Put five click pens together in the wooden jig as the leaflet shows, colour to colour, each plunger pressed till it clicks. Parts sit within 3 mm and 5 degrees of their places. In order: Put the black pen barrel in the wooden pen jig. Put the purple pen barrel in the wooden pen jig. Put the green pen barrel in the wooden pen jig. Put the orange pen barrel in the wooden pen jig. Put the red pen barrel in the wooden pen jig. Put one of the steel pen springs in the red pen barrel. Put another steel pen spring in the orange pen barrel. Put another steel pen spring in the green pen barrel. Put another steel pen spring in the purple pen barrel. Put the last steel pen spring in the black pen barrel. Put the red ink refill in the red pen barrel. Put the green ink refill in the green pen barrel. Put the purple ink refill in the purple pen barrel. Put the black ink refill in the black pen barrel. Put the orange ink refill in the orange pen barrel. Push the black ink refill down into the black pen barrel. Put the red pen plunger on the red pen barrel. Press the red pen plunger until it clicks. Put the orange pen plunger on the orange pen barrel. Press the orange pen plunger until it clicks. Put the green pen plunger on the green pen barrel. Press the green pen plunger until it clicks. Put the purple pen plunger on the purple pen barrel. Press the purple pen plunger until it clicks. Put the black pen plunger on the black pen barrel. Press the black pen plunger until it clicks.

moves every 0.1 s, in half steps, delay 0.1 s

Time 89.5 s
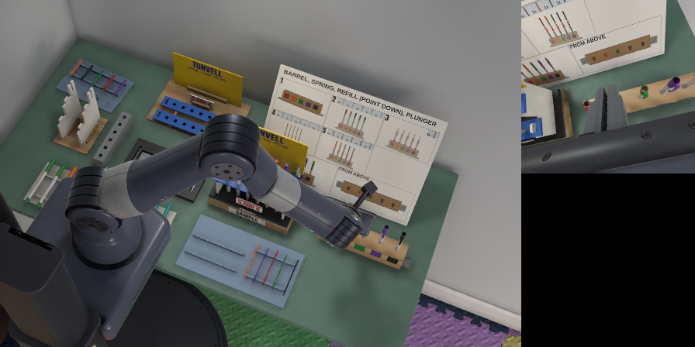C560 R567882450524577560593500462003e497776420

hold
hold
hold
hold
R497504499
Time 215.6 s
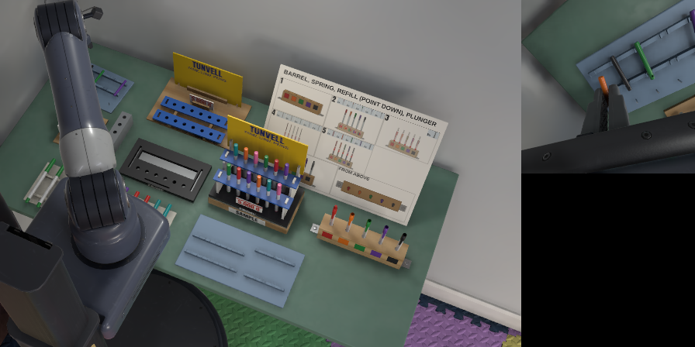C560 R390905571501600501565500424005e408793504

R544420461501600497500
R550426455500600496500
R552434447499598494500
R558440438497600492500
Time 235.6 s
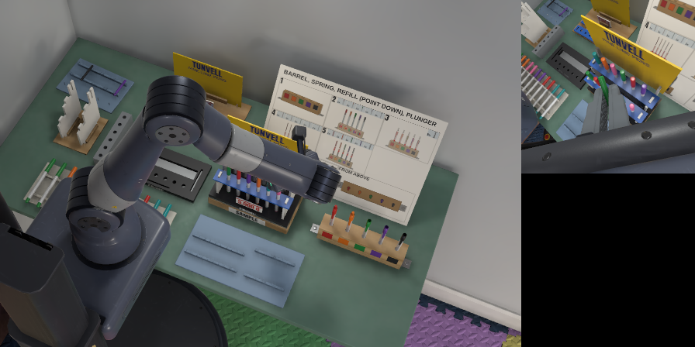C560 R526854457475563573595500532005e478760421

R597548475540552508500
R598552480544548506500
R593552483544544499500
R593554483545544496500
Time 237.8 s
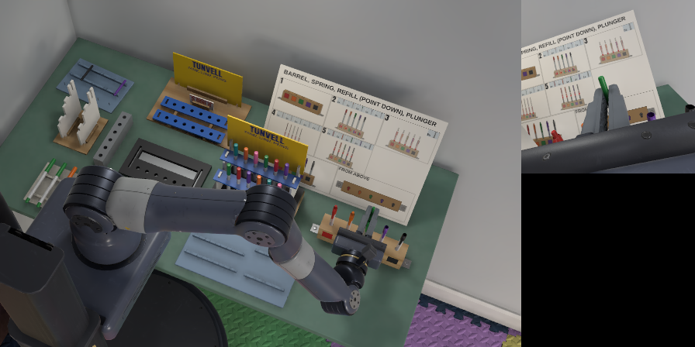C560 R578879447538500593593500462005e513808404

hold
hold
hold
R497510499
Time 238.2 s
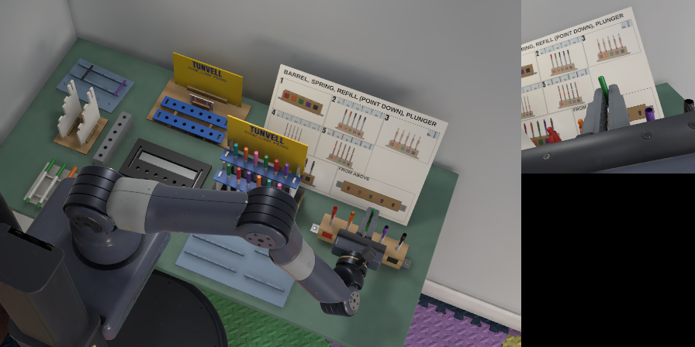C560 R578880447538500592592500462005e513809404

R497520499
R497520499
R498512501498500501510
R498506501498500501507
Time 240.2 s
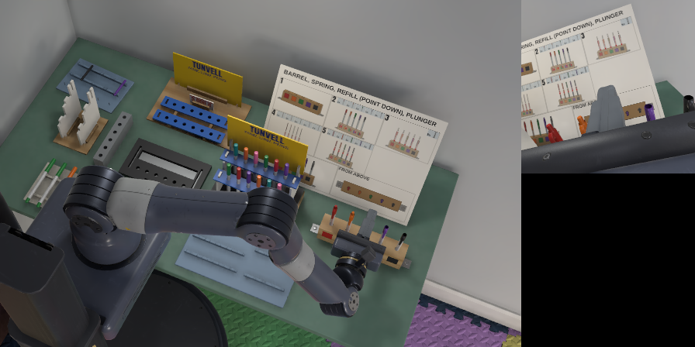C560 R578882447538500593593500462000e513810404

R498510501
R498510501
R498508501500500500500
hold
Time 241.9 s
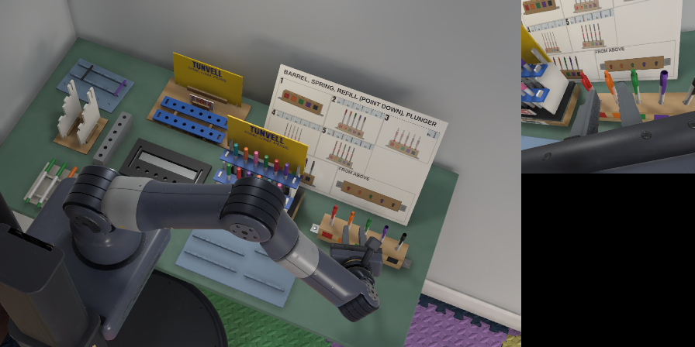C560 R563882435501552586600500499024e505791404

R419490513464442494500
R410488518466436490500
R403486525469430488500
R399484527474428485500
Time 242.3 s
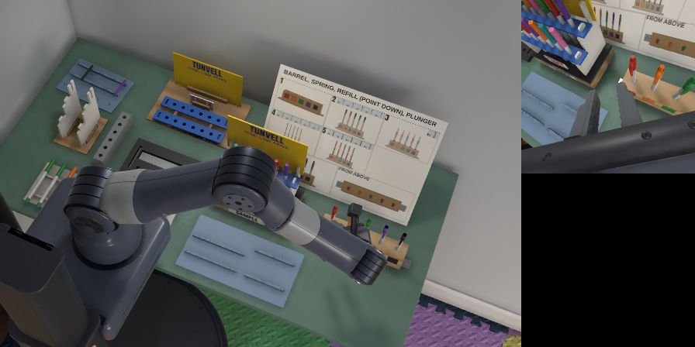C560 R545880438472573562591499542024e499780415

R392482531478424483500
R391482532481422481500
R400482531486428481500
R410484530489436483500
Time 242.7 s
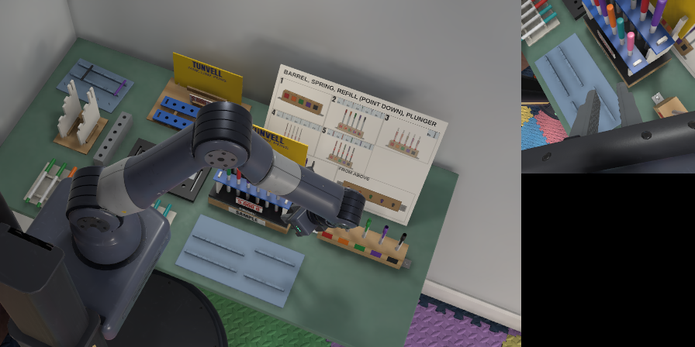C560 R523877444458586528555499584024e486766429

R422486527493444485500
R428486528496446486500
R419488536498436485500
R406488546498420482500
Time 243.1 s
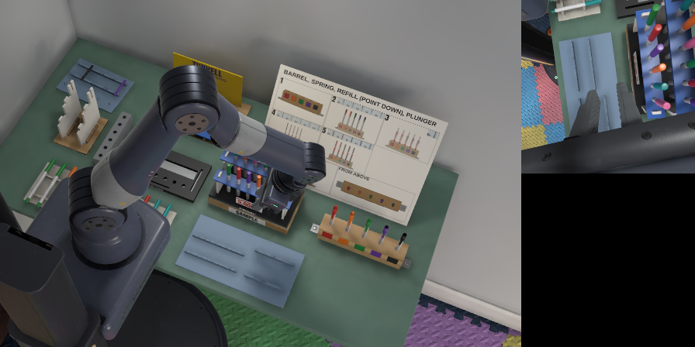C560 R506874450461592506515500599024e472757437

R402492554502412480500
R404496557506410482500
R410500560508410486500
R416506566510410489500
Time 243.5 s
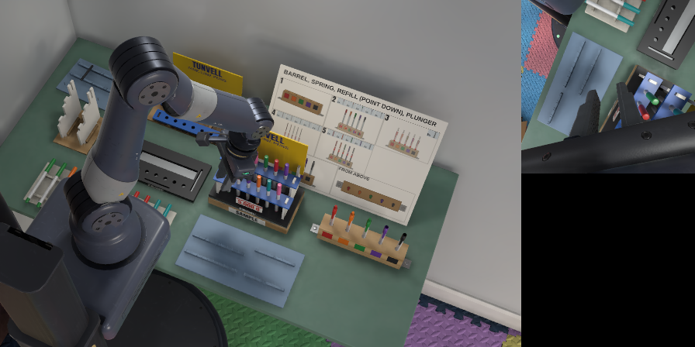C560 R485873462478597487450501587024e452750443

R418510569512408493500
R420514573513406494500
R424518578512404497500
R427522580512404500500
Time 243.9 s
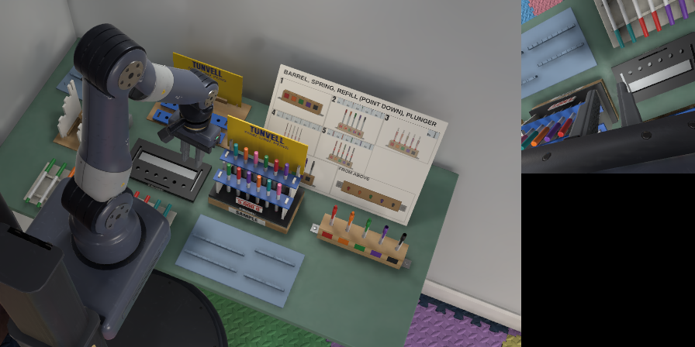C560 R468876477496599485405501532024e442749448

R433526581511406503500
R434530583509406504500
R433534586508402505500
R438536586506404506500
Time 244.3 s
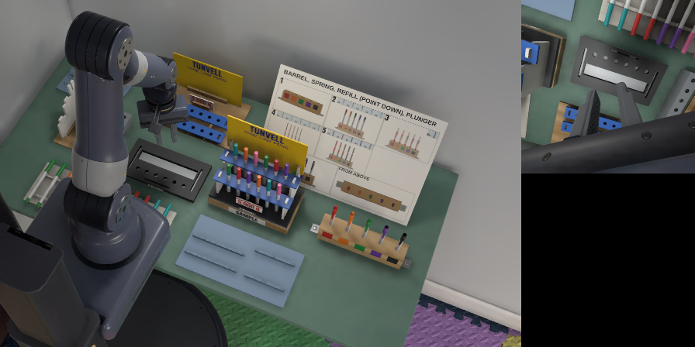C560 R453882495504600491408500461024e438752460

R443538587505404504500
R443542590505402504500
R444544589503402505500
R446544587501404506500
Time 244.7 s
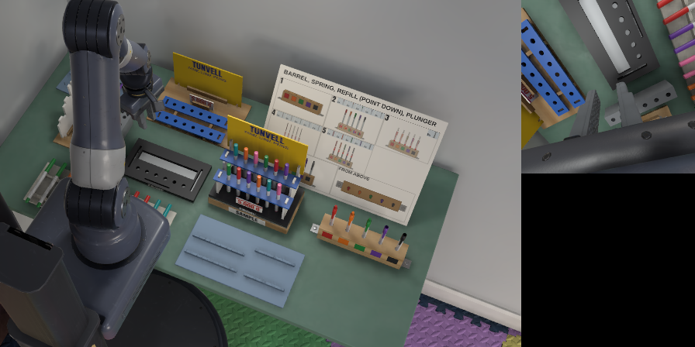C560 R438891516505600498466500406024e432760475

R445544590500402504500
R446542587500402504500
R445542586500402504500
R445542586500404504500
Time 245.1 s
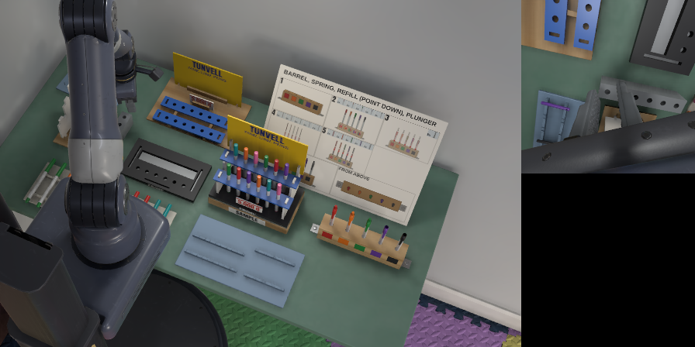C560 R426901535503600500539499408024e426771490

R449542581499408506500
R454538573498416504500
R465528554499436503500
R479516531501460502500
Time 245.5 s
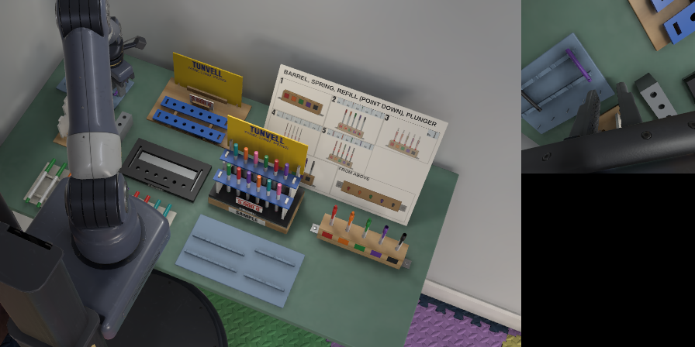C560 R416908549501600499583499444024e421783500

R492506514501480502500
hold
R502498499
hold
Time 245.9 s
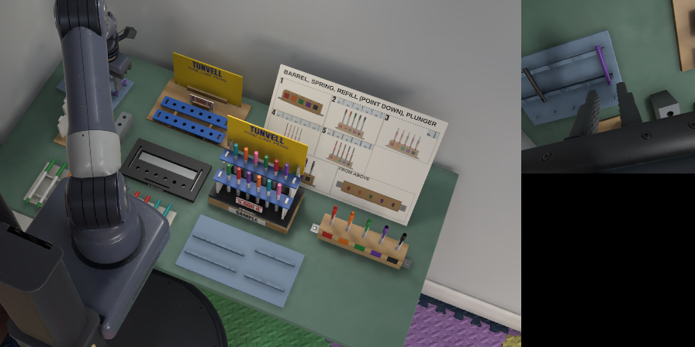C560 R415909553500600500589500455024e420784501

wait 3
R502498496
R504498495
hold
R501498497
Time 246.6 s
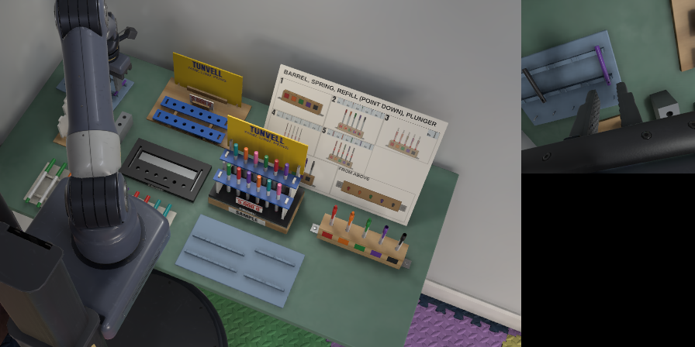C560 R415909552500600500589500455024e421784501

hold
R501498497500500500493
R507510507
R513522520
R515534524
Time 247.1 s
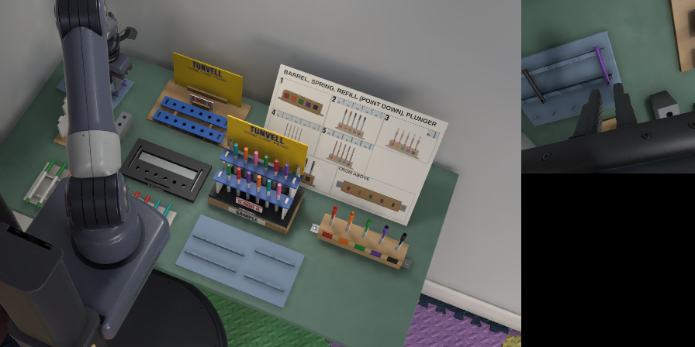C560 R416911554500600500589500455017e421787503

R513540520
R508538514
R503532505
R502518499
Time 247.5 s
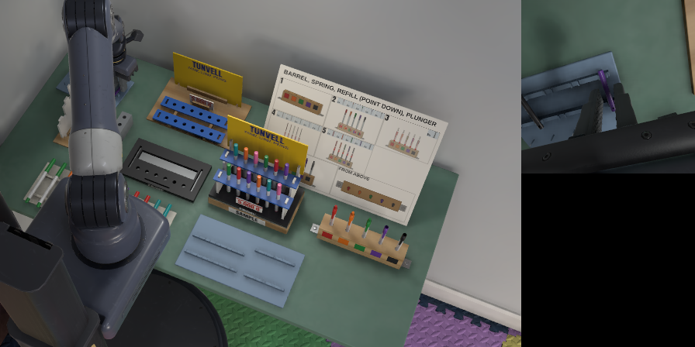C560 R418919558500600499589500455017e422795507

R501508497
hold
hold
R501500497500500500483
hold
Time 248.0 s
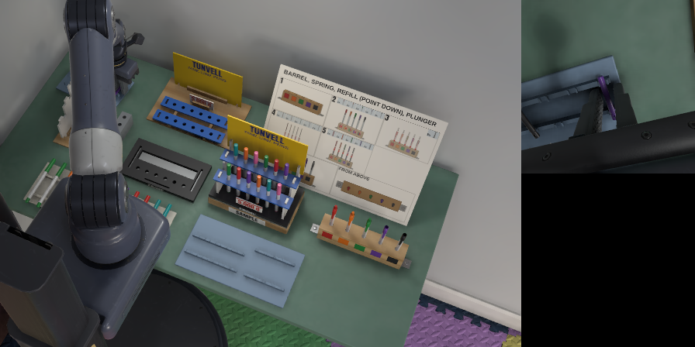C560 R418921558500600500589500455017e422795508

hold
hold
hold
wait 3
R501480497
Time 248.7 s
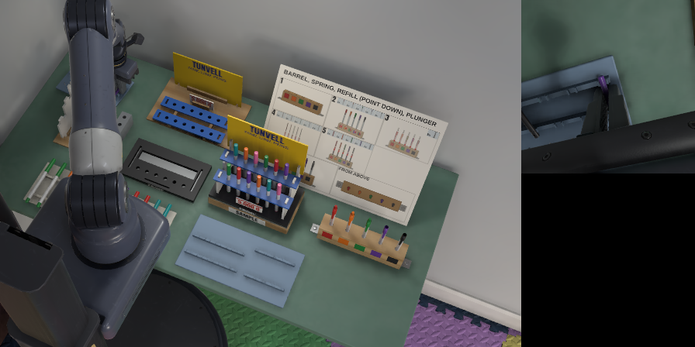C560 R417921558500600500589500455005e422795508

R502460496502504499500
R507448489502520499500
R512446478500542500500
R519444467502568499500
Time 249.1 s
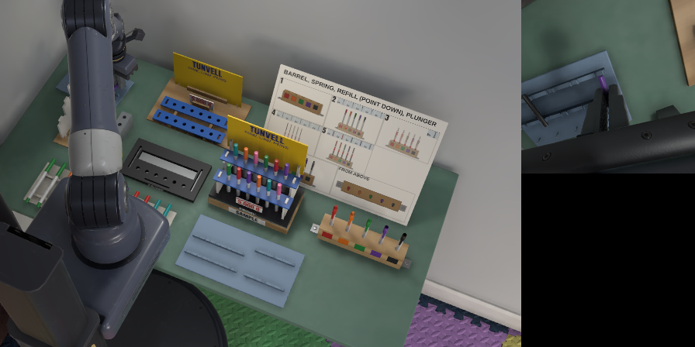C560 R419912556500600500581500441005e423787503

R525442456502588499500
R528440450501598497500
R528440450501598497500
R528440450501600497500
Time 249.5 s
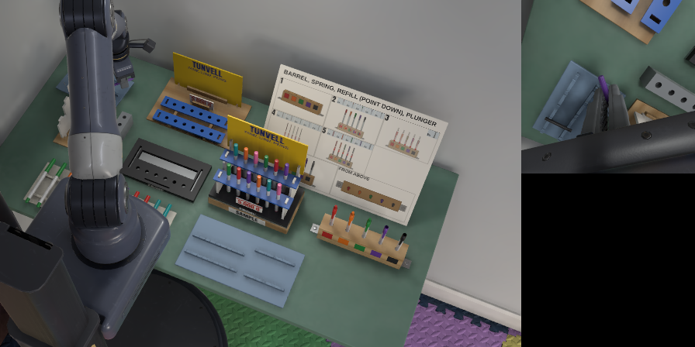C560 R424899546502600501524500403005e426774493

R527440448499600498500
R528444447498598497500
R531446448497598495500
R535446443497600495500
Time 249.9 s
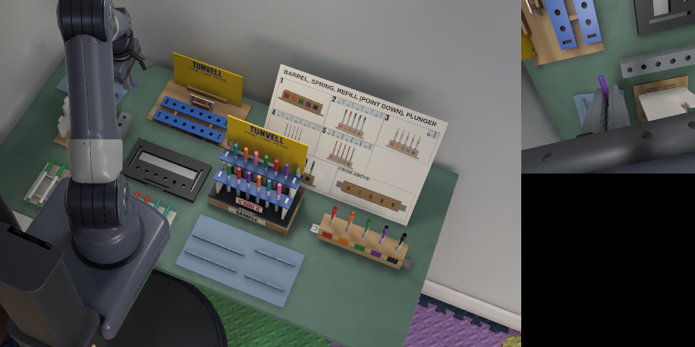C560 R430887535505600498452500412005e428764482

R538450439495600496500
R544456435493600497500
R546462434493598497500
R550464429492598498500
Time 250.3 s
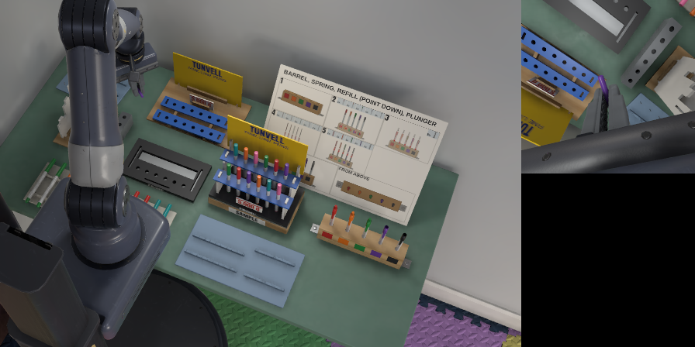C560 R439877522503600491405500469005e433757471

R554466424490598499500
R559470424488598500500
R562474422488598503500
R563480419487596506500
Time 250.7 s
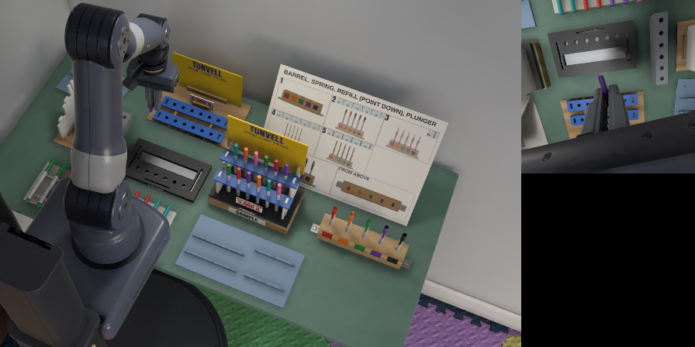C560 R452871505492598484409499541005e439752459

R564484418488594507500
R569486417489594509500
R569490422490586511500
R559494433493572511500
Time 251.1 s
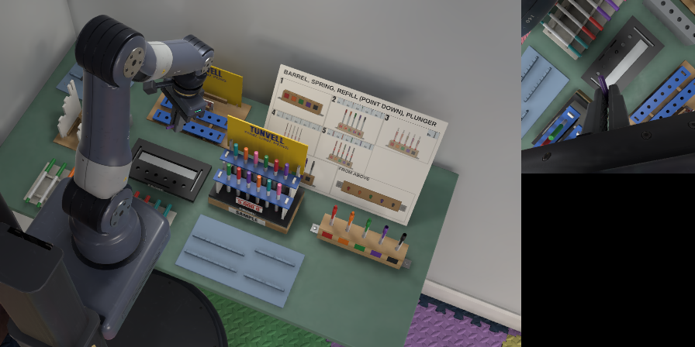C560 R466868488475596488456499590005e446750449

R549496446496558509500
R550498448498556508500
R559498443497562511500
R571500435500572514500
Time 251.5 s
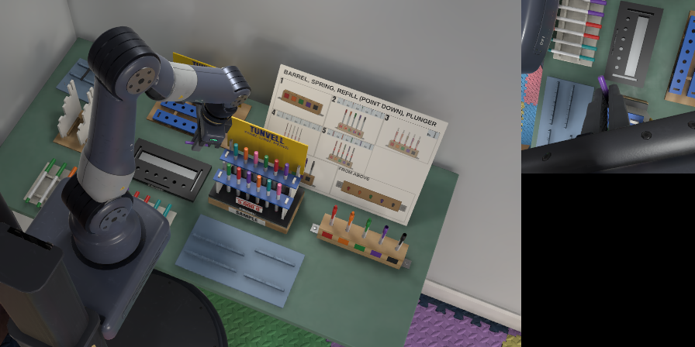C560 R479867474462593503508500600005e453750443

R582500428503580520500
R590502428508582521500
R594504432511582521500
R597506440514578519500
